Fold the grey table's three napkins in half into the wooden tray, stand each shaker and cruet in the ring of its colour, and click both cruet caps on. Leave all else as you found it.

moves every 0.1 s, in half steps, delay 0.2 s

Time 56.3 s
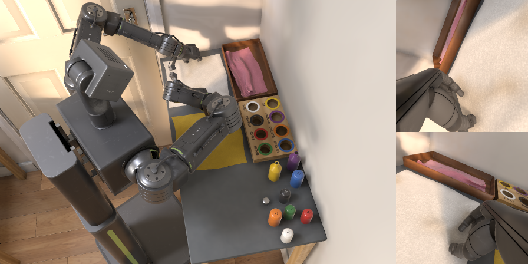C559 R483825485494593537599501514013t513522605i513558605m505536562r492534556l482533550e507754414 L476826534494593537401499486022t512484604i512434605m505463562r492466555l482467550e391745515

Rt500505500i501495500 Lt501496500i501501500
Rt500505500i501495500
Rt500505500i501495500 Lt501495500
Rt500506500i500495500 Lt500495500i500501500
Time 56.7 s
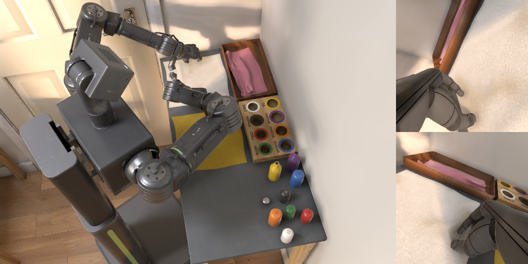C559 R483825485494593537599501514004t512528605i513552605m505536562r492534556l482533550e507754414 L476826534494593537401499486021t512482605i512434605m505463563r492466555l482467550e391745515

Rt500506500i500495500 Li500501500
R500500498i500495500 L500502500t501494500
R500502498t500504499i501496499 Li501501500
R500504498t501510497i502491497m500500499r500500499l500500499 L500504500t501493499
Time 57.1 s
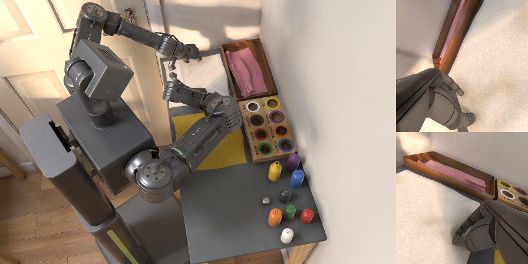C559 R483825485494593537599501514000t513534605i514546606m505536562r492534556l482533550e507754414 L476826534494593537401499486020t512481605i512433605m505463563r492466555l482467550e391745515

R500504498t501510496i502490496m500500497r500500497l500500498 Lt501493499
Rt501513496i502488496
Rt501517493i502484493m500500497l501500498
Rm500500497r500500498l501500498 Lt500495500
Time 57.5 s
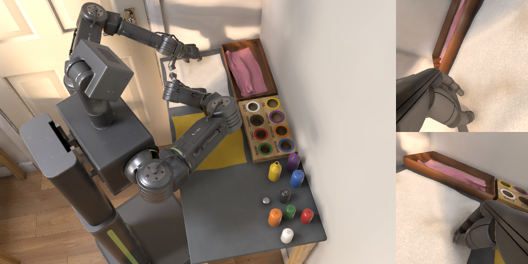C559 R483825485494593537599501514000t513536605i515544606m505536561r492534554l482533549e507754414 L476825534494593537401499486016t512477605i512434605m505463563r492466555l482467550e391745515

Rt501518493r500500498
Ri501485493m500500497r500500498l500500498 Lt501495500
Rr500500498l500500498 Lt501493499
Rm500500498r500500498 L500504500t501492499
R502504498m500500498r500500498l500501498
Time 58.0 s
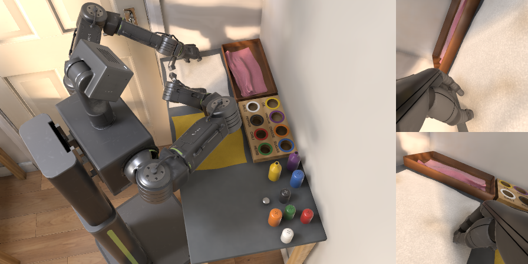C559 R483825485494593537599501514000t513536605i515543605m505536556r492534551l482533546e507754414 L476825534494593537401499486014t512475605i512434605m505463563r492466555l482467550e391745515

Rm500501498r500501498 Lt501494499
Lt501495500
Rm500501499l500501499
Rr499501499 Lt501495500
